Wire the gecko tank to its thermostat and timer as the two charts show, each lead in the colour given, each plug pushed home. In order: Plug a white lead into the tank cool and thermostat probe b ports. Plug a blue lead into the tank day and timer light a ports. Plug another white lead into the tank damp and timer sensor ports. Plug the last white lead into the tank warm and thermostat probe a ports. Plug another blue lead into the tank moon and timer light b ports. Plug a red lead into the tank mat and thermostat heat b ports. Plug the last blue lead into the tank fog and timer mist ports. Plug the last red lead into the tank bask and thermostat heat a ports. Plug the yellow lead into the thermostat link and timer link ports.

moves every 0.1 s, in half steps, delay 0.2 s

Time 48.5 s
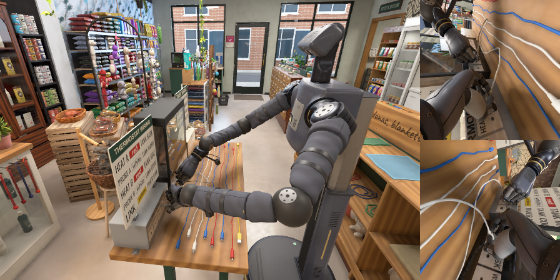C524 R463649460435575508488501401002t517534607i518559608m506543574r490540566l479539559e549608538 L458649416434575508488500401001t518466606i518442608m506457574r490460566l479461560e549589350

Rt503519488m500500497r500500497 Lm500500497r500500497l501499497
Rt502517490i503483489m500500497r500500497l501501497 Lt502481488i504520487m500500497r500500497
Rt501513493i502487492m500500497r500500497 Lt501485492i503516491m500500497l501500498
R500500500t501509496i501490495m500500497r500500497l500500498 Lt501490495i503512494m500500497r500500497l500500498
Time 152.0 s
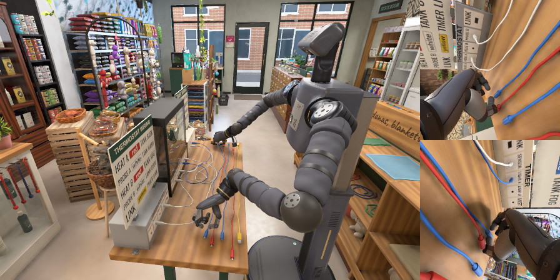C524 R514660585498579562400499497007t517531606i518563608m506543574r490541566l479539559e600584597 L495654391493578438599500489007t518469606i518436608m506457574r490460566l479461560e554591347

R492488501
R504478498
R505472491
R502472486
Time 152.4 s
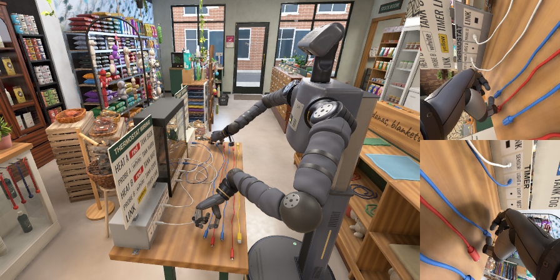C524 R510658585498579562400499497007t518531606i518563608m506543574r490541566l479539559e597585596 L495654391493578438599500489007t518469606i518436608m506457574r490460566l479461560e554591347

R501482488
hold
hold
hold
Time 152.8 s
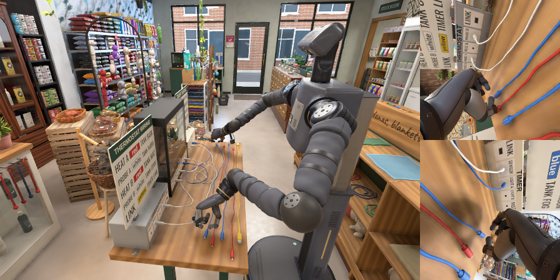C524 R511653583497579562400499497007t518531606i518563608m506543574r490541566l479539559e598583597 L495654391493578438599500489007t518469606i518436608m506457574r490460566l479461560e554591347

R500500500500496500500 L500500500500504500500
R502502498500490500500 L502502500500506500500
R504502496502486500500 L502504500500510500500
R506504497500484500500 L504504500500512500500
R506508497500480500500 L504510500500514500500
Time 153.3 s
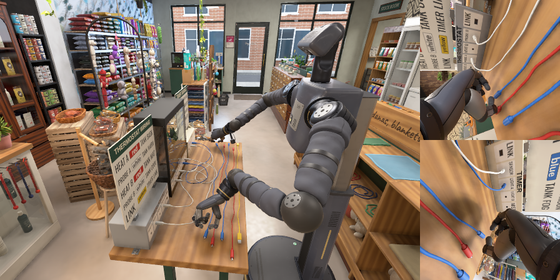C524 R511654583495579562400499493007t518531606i518563608m506543574r490541566l479539559e598582597 L495654391492578438599500486007t518469606i518436608m506457574r490460566l479461560e555590347

R506512495500478500500 L502518500500516500500
R506516497500486500500 L502520500
R502518500 L502518500
R500518500 L500516500
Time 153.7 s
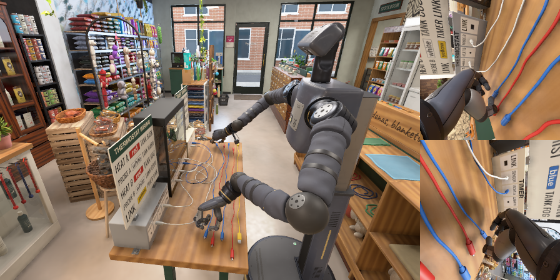C524 R512655582486578561402500479007t518531606i518563608m506543574r490541566l479539559e601580598 L496656392485578440597500476007t518469606i518436608m506457574r490460566l479461560e557589345

R500516500 L498512500
R500512500 L500508500
R500508500 L502506500
hold
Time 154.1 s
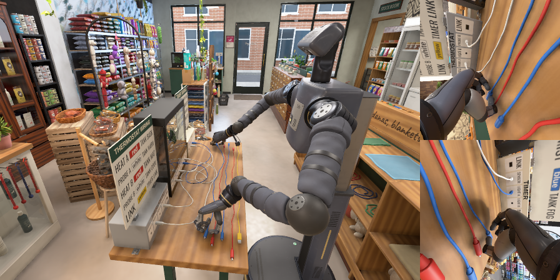C524 R512659582485578561403500477007t518531606i518563608m506543574r490541566l479539559e601581598 L496660391485578440597500475007t518469606i518437608m506457574r490460566l479461560e557591345

L500506500
hold
hold
hold
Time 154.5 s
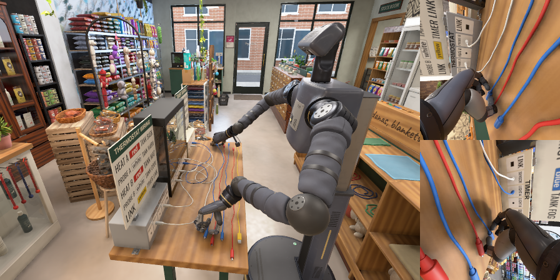C524 R512660582485578561403499477007t517531606i518563607m506543574r490541566l479539559e601582598 L496660391484578440597500475007t517469606i518437608m506457574r490460566l479461560e557591345

Rt501499501e506508497
Ri500499501e515520494 Lt500500501
Re519526492
Re521530490 Li499500501
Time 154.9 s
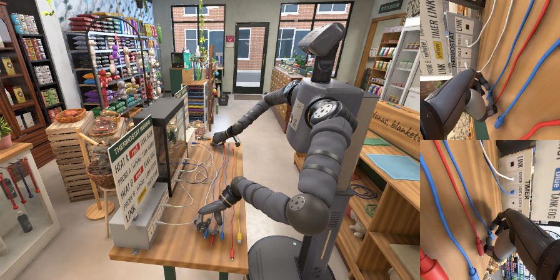C524 R512660582485578560403499477007t517531606i518563607m506543574r490541566l479539559e602583597 L495660391484578440597500475007t517469606i518437608m506457574r490460566l479461560e557591345

R500504500e523532487
Ri500500499e523534485
Re524536483
Re526540479 Lt501501500
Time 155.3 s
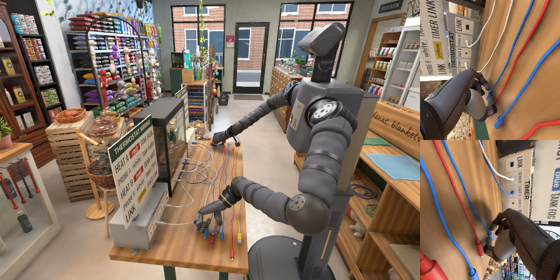C524 R512660582485578560403499477007t517531607i518563608m506543574r490541566l479539559e608590594 L496660391484578440597500475007t517469606i518437608m506457574r490460566l479461560e557591345

Re526542477
Re525546473
R498502500e526550467
Re526550463
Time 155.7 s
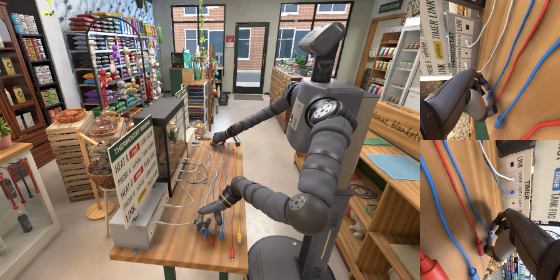C524 R512660582485578560403499477007t517531606i518563607m506543574r490541566l479539559e612597591 L495660391484578440597500475007t517469606i518437608m506457574r490460566l479461560e557591345

Re523552457
Re523554453
Re520554449
Rt501505500i501496500e513542456 Lt500495500i500505500
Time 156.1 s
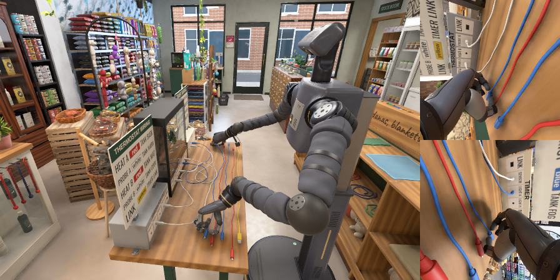C524 R512660582485578560403499477007t517531606i518563607m506543574r490541566l479539559e617607583 L495660391484578440597500475007t517469606i518437608m506457574r490460566l479461560e557591345

R500504502t500505500
Ri500496500 Li501505500
R498502502i500496501 Li500505500
R498500500t501497500i500500501 L504502502
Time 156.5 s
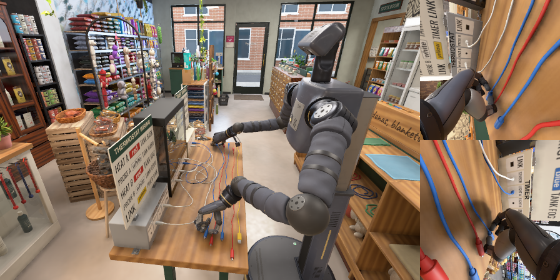C524 R512660582485578560403499477002t517534606i519560607m506543574r490541566l479539559e620615576 L495660391484578440597500475002t517466606i518440608m506457574r490460566l479461560e557591345

R500492500t501504497i501495497m500500499r500500499l500500499 L504494502t500501499i500502499
R500482496t502512492i502489492m500500497r500500497l500500497 L501480508t501491495i502510494m500500498r500500498l500499498
R501468488t502516491i503485491 L496464519t503483490i504516489m500500497r500500497l500500497
R500462480500496500500t501510495i502490495m500500497r500500497 L496458537500504500500t502486493i503513493m500500497l501500497
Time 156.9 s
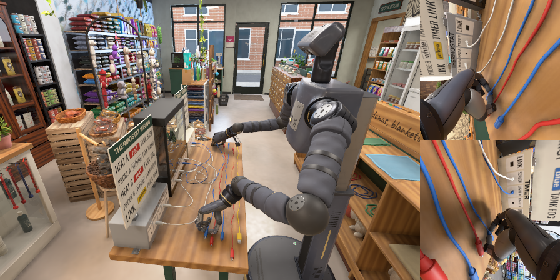C524 R512659582485578560403500477002t518534606i519558608m506543574r490541566l479539559e620615576 L496659392485578440597500475001t517466607i518442608m506457574r490460566l479461560e557591345

R497462474500490500500t501508496i502492496m500500497r500500497l501501498 L493462561498512500500t501491496i502509496m500500497r500500497l501499497e470504521
R493468477500482500500m500500497l501501498 L491472583498522500500t501491495m500500497r500500497l501499497e462510535
R488480487500474500500m500500497r500500497l501501498 L491480598498528500500i502509495m500500497e462516540
R487488493500470500500m500500497r500500497l500500498 L494486603500532500500m500500497r500500497l500500498e463518544
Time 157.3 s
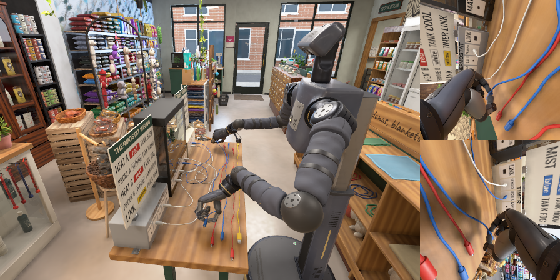C524 R512651577482578560404499472001t518535606i519558607m507543570r490541561l479540556e619612579 L494650402480578441595500468001t518465607i519443608m506456570r490460562l479460556e551591350

R488490497500470500500t501509495i501491495m500500497l500500498 L494488603500534500500e463516546
R486490500500470500500m500500497r500501497l500500498 L494490603500536500500m500500497r500499497l500500498e465512548
R486492500500470502500t501510495i501490495m500500497l500501498 L494492603500536500500e465510550
R486496502500470502500t501509495i501491495 L494492603500536500500m500500497l500499498e465508550
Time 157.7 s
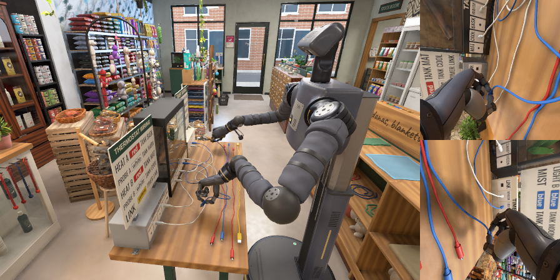C524 R508648575469578555413500451000t518535606i520558607m507544566r490541558l479540553e618602588 L492647425466578447584499446000t518465606i519443608m506456567r490460559l479460553e543595361

R486494502500470500500t500508496i500492496m500501498r499501499 L494492603500536500500t501490495i501510494m500499498r500499499e468506552
R484492502500470500500t501510494i501490494l500501499 L492492606500536502500e468502554
R484494502500470500500t500509495i501491495r499501499 L492492604502536502500t502488493i503512493m500499499r499499499l500499499e470498554
R482494502500468500500t501511494i502489494r500501499 L491492602502538500500t502486492i503513492r499499499e470494554
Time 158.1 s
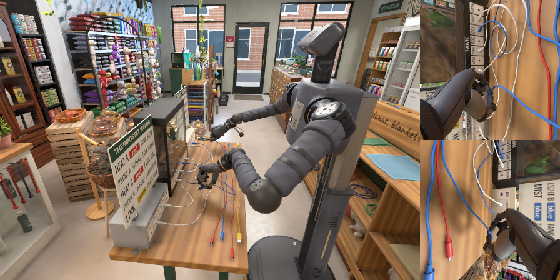C524 R505647575458577548424500434001t518535606i519558607m507544564r490542557l479541551e616593593 L490646446454577456569499427001t518465606i518443608m506456564r490459557l478459551e537596370

R480492504500470500500t501513492i502487492m500501500 L489492602500538500500t502484490i503515490e470492556
R479490506500470502500t502515491i503486491 L487494602500536500500t502482489i503517489e472492559
R476490505500470502500t501512493i502489493m500501499 L485492602502536500500t502480487i504518487r500499500e475486561
R474490505500470500500t501511494r500501500 L483490603502536500500e475482561
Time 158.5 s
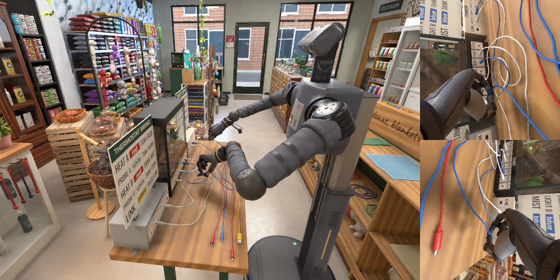C524 R500645575447577536444500417001t518535606i522557608m507545563r490543556l478542551e608580599 L487644473442577472542499409001t518465607i519443608m506455563r490458556l478458551e528595386

R470490501498470500500t501508496i499492495 L481492603502536500500t503479487i504519487e475478565
R466488502498468500500t502510495i498491494 L477492601502536500500
R462488502500468500500t502509495 L475490599502534500500
R462488502500472502500t502510495 L474492593502532500500
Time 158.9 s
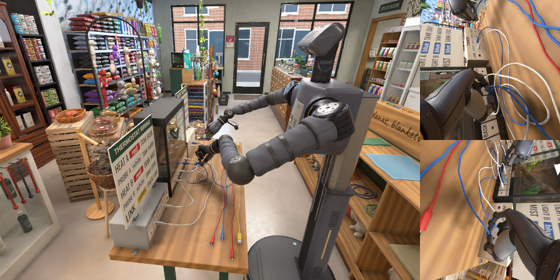C524 R493643576440577523464500407001t517535606i521557608m507546562r490543556l478542551e603584597 L483642497437577489516499401001t518465607i518443608m506455563r490457556l478458551e523590401

R466488502500476500500 L477492579502528500500
R474490503500482500500t501508496i500492496 L482494558500522500500
R482492500500488500500 L488496536502514500500
R490494499m500500501 L492498519502506500500
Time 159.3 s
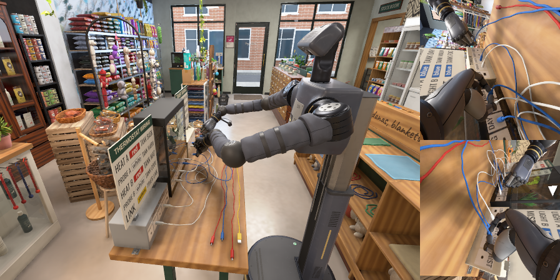C524 R485640577436577510484499401001t518535606i520557608m507546562r490543556l478542551e594590593 L478640516436577503494499400001t518465607i518443608m506455563r490457556l478458551e520583416

R496498500502498500500 L497498506t501480487i504518487
R500500500 L498498500500502500500t501484491i503515491m500499499r500500499
Lt500489494i502511494r500499499l500499499
L500500500t501490494i502510494l500499500
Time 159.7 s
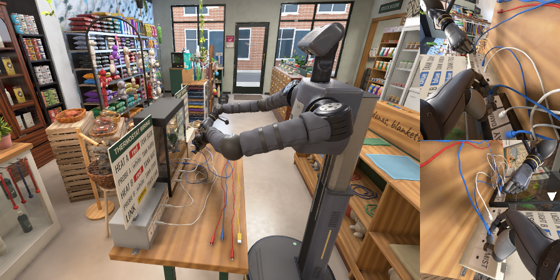C524 R483640577436577508488500401001t518535606i518557608m507546563r490543556l478542551e591591592 L476640521436577507489500401001t518465607i518443608m506455563r490457556l478458551e520582418

hold
Lt501490494
R500502500500498502500 L500502500498500500500
R498510500500496502500 L498510500494500501500
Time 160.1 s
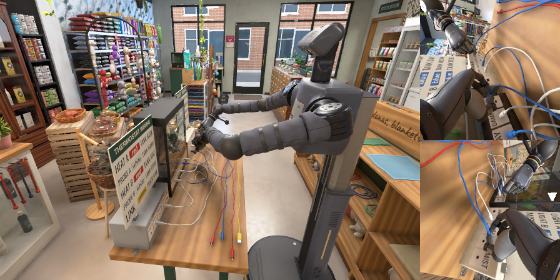C524 R483640577436577508488500401001t518535606i518557608m507546563r490543556l478542551e591591592 L476640521436577507488499401001t518465607i519443608m506454562r490456555l478457550e520582418

R494518501500494502500 L494518501490500501500e498486522
R490524501500494504500 L490522503486500500500e501488530
R488528501500494504500 L486524504486500500500t501489494i501511493m500501501r500501500l501501500e508504531
R486528500 L486526504488500499500t501490495i501510494e510512531
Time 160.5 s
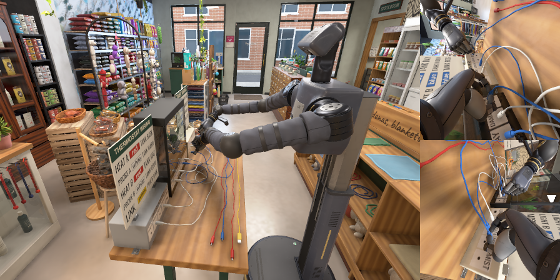C524 R483642577435576506491500400001t518535606i518557608m507546563r490543556l478542551e590592591 L476642521436577504488495401001t518465607i520443608m506454562r490456555l478457550e520581421

R486520500500496502500 L486520502490500499500e511512523
R488514499t502510495i502491495 L488512499e508512515
R492506501 L492506501e505510508
L496502500
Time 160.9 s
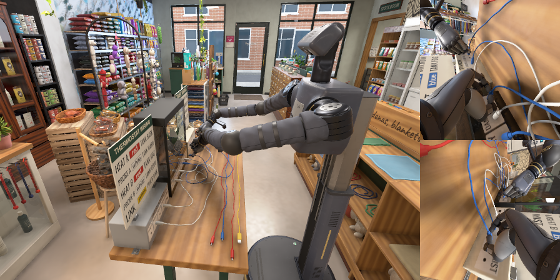C524 R479648577433574503495500400001t518535606i518557608m507546563r490543556l478542551e585596587 L472648521437577496488485402001t518465607i520443608m506455563r490457556l478458550e522583428

R500500500
hold
R500500498
L500500498
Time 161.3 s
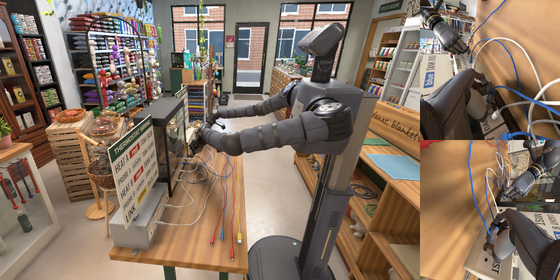C524 R478648577433574503495500400001t518535606i519557608m507546563r490543556l478542551e585596587 L471648521437577496488485402001t518465607i520443608m506455563r490457556l478458550e522583428

hold
L500500498
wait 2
R498500500 L498500500498498502500
R496500500500502502500 L496500500498496504500e506514503
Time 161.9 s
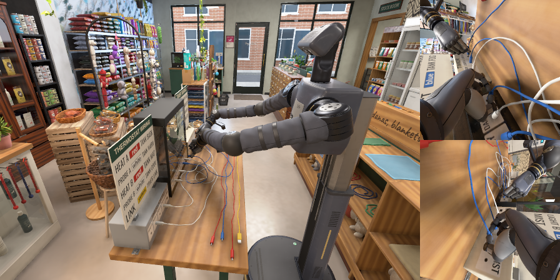C524 R478648577433574503495500400001t518535606i519557608m507546563r490543556l478542551e585596587 L471648521436577496488485402001t518465607i520443608m506455563r490457556l478458550e522583428

R494500501 L494500501e508518501
R494500501 L492498501e506512501
R494498499
hold
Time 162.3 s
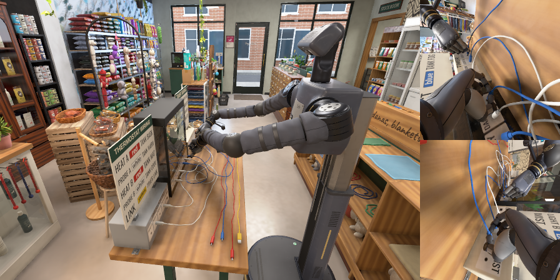C524 R477648577432574504494500400001t518535606i519557608m507546563r490543556l478542551e584597586 L470648521435576494490484402001t518465607i520443608m506455563r490457556l478458550e523586428

hold
Lt502489494i501511493
Lt502487493i501513492
Rt500511494i501490494 L498502500t502485492i501514490
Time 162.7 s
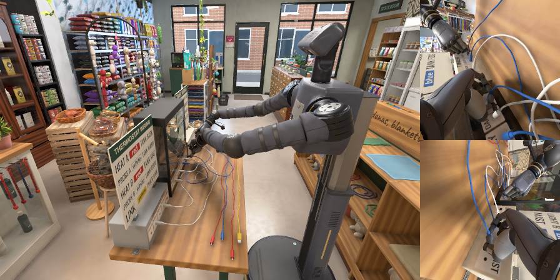C524 R477648577432574504494500400001t519535606i519557608m507546563r490543556l478542551e583597586 L470648521435576494490484402001t518465607i520443608m506455563r490457556l478458550e524586429

R496500500t501514493i502487493 L496502500t501485492
R490502501t500511495i502490495 L490502499500500502500t502482490i502516489
R484502500t501513493i502488493 L483502496t502480487i504517488
R484500500t501515491i503486492 L481504494t502478485i504519486
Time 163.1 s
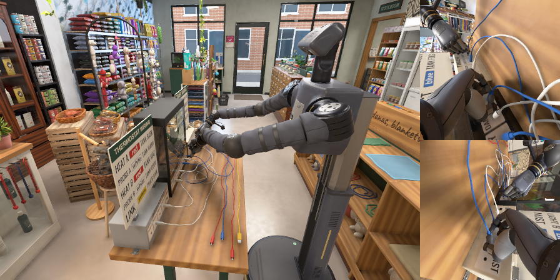C524 R477648577432574504494500400001t518535606i518557608m507546563r490543556l478542551e583597586 L470648522435576495490484402001t519466607i518444608m506455563r490457556l478458550e524586429

R486500500t501517490i501485490 L481502494t502477485
Rt502519488i498483488
R492500499t503521487i503481486 Lt501477485
Rt503522486i504480485
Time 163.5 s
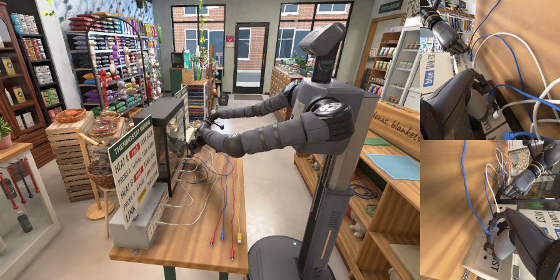C524 R475648577432574504494500400001t518535606i519557608m507546563r490543556l478542551e581597585 L469648522435575495490485402001t520466607i519444608m506455563r490457556l478458550e524586430

Ri504480486
R490498499
R488496497
R486498498
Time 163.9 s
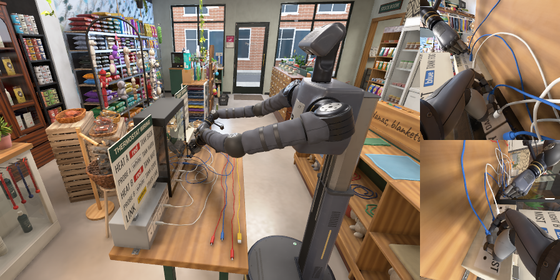C524 R475648577432574504494500400001t518536606i519557608m507546563r490543556l478542551e581597585 L469648522435575495490485402001t520466607i519444608m506455563r490457556l478458550e524586430

R484498498
hold
hold
R494500499t501519489i503483488 L494502497t500480487i503517488
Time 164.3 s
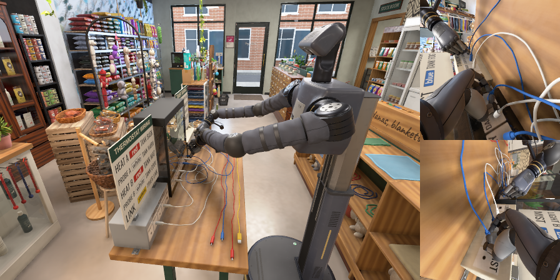C524 R475648577433574504494500400000t519536606i519557608m507546563r490543556l478542551e581597585 L469648522435575495490485402001t520466607i519444608m506455563r490457556l478458550e524586430

R500500498t500508496i501492496 L500500498t500491496i501508496
Rt500499500i500501500 L500502498t500501500i500499500
R500502498t500498500i500502500 L500502498502500502500t500502500i500498500
R502504498500504498500t500496501i500504500 L502504496t501504501i500497500
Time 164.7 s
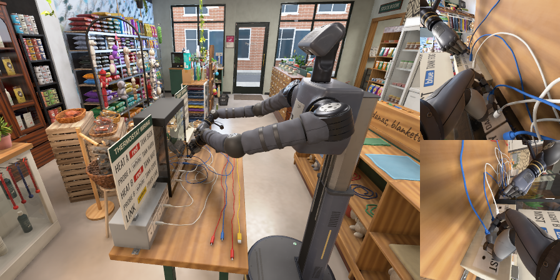C524 R475648577432574504494500400000t519536606i519557608m507546563r490543556l478542551e582597585 L469648522434575495490485402001t520466607i519444608m506455563r490457556l478458550e524586429

R506508497500508496500t500495500i500504500 L504506496500502502500t501504500i500497500
R506508499500506498500t500497500i499504500 L504506498t500502500
R506506501500504500500 L504504500498502502500
R502502502m500499505r500498504l500498503 L502504498i500499500
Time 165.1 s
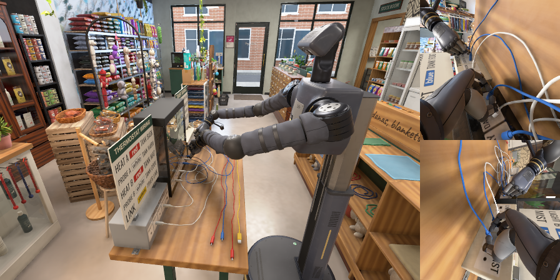C524 R475649577434575506491500400005t519532607i519560608m507546563r490543556l478542551e582597586 L469649521433574496490485402006t520469608i519441608m506455563r490457556l478458550e524587428

Rt499500500m500498507r500499503l500499503
Ri500500499m500498507r500498507l501498506
R500500498m500499506r500499504l500499503 L500500498t501500500
Rt499500500m500500505l501498504
